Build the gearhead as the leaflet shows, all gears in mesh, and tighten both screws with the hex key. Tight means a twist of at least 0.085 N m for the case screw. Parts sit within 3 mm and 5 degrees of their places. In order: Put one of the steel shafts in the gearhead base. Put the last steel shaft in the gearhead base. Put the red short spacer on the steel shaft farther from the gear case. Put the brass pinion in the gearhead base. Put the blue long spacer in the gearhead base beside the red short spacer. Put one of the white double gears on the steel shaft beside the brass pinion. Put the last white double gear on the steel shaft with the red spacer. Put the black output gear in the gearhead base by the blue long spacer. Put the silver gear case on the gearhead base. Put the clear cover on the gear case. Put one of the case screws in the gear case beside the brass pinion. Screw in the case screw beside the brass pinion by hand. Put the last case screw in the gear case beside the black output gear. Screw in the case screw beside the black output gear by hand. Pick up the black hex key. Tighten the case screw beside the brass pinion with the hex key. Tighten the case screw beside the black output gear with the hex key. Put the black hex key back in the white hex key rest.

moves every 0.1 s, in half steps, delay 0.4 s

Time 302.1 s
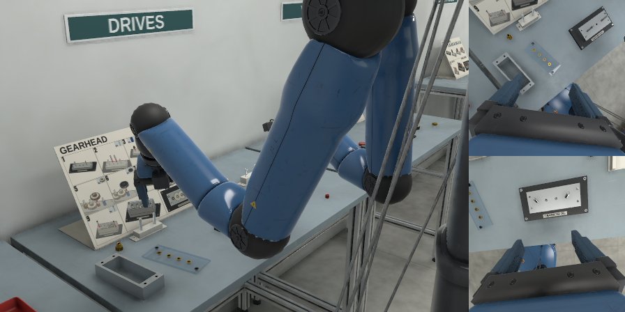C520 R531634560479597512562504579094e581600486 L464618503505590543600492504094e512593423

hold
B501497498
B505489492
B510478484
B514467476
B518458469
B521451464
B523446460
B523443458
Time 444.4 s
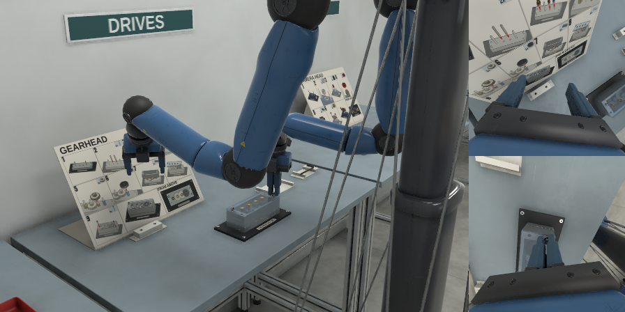C520 R531654593500600500591500459009e605600563 L439626571494587550599500513081e507596499

R502500500500608500500
R502500500500608500500
R502500500500610498500
R502500500500610498500
R502500500500608500500
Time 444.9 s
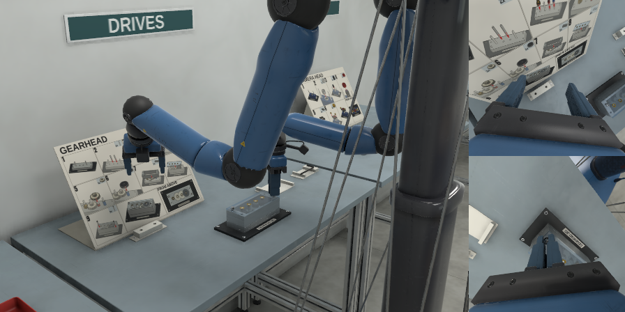C520 R531654593500600500510500401009e605600563 L439626571494587550599500513081e507596499

R502498500500608500500
R502498500500610498500
R502498498502608498500
R502498498502608500500
R502498498500608500500
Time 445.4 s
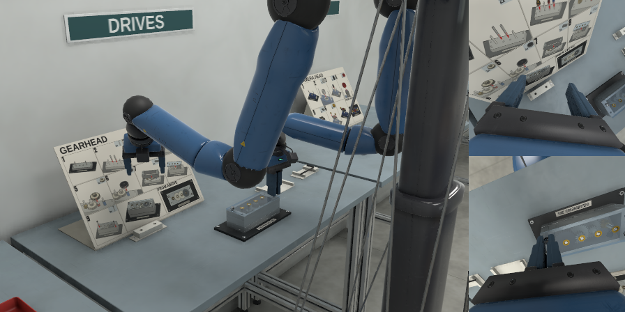C520 R531654593500600500419500441009e605600563 L439626571494587550599500513081e507596499

R502498500500608500500
R502498500500608500500
R502498500500610500500
R502498500500602500514
R502498500500562500507
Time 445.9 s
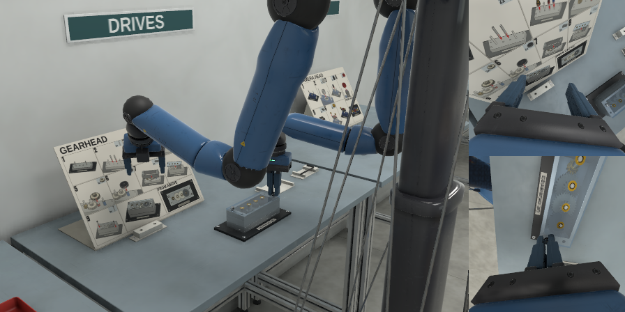C520 R531654593501600500409501541009e605601563 L439626571494587550599500513081e507596499

R502498500500520498500
hold
R498500500500500500500
hold
hold
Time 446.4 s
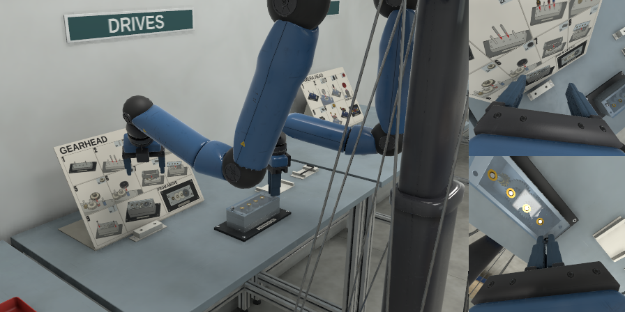C520 R531654593500600499475501597014e605600563 L439626571494587550599500513081e507596499

hold
hold
R502498498500456500500
R502500498500410502500
R500500500500396502500
R500498500500396500500
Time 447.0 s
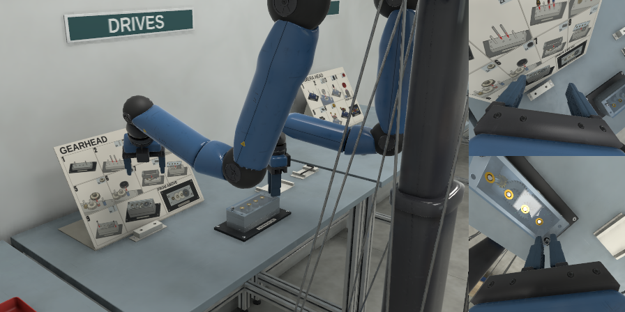C520 R531654593501600499477501597016e605601563 L439626571494587550599500513081e507596499

R500498500500396500500
R500500500500396500500
R500500500500396500500
R500500500498396500500
R500500500498396500500
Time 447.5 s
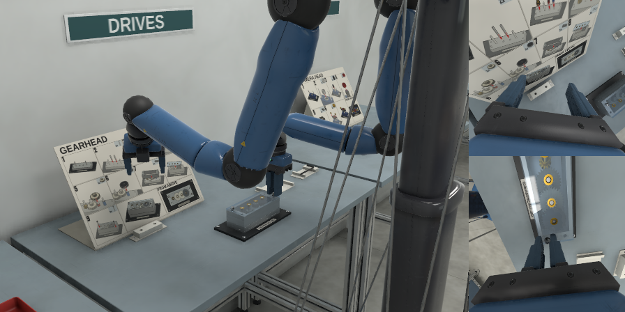C520 R532654593500600500423501564016e605600563 L439626571494587550599500513081e507596499

R500500500500396500500
R500500500500394500500
R500498500500396500500
R500498500500396500500
R500500500500396500500
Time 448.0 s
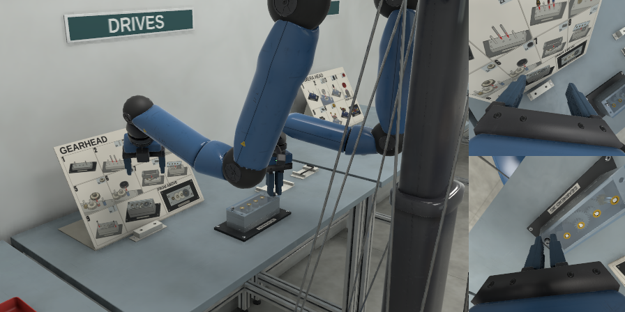C520 R531654593500600499408500460016e605600563 L439626571494587550599500513081e507596499

R500500500500396500500
R500500500500396500500
R502500500498394500500
R502500500498394500500
R500498500500396500500
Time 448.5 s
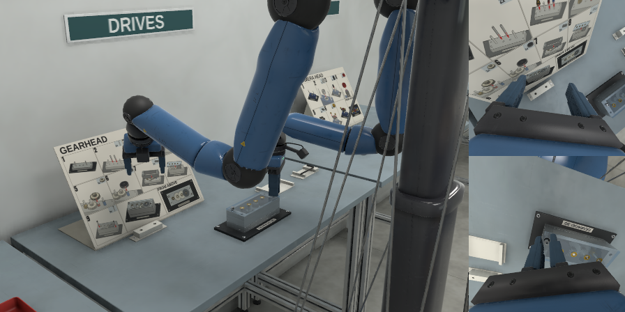C520 R531654593501600500475500403016e605601563 L439626571494587550599500513081e507596499

R500498500500396500500
R500500500500396500500
R500500500500396502500
R500500500500396502500
R500500500500396500500
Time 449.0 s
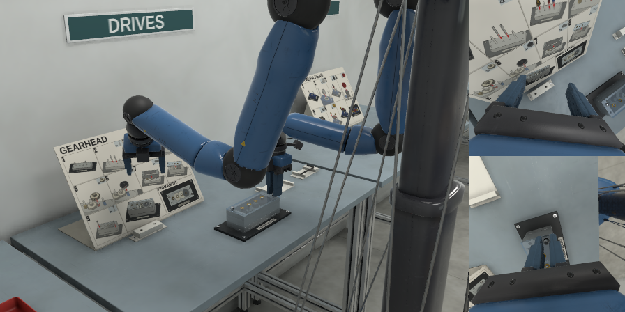C520 R532654593501600499569499427016e605601563 L439626571494587550599500513081e507596499

R500500500500396500500
R500498500498402500500
R500498500498440500500
R500500500500480500500
hold
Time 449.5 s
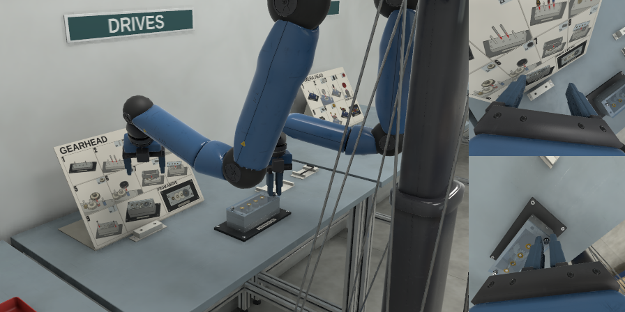C520 R531654593501600500596499528016e605600563 L439626571494587550599500513081e507596499

R502500500500500500484
hold
hold
hold
R500498500500508500500
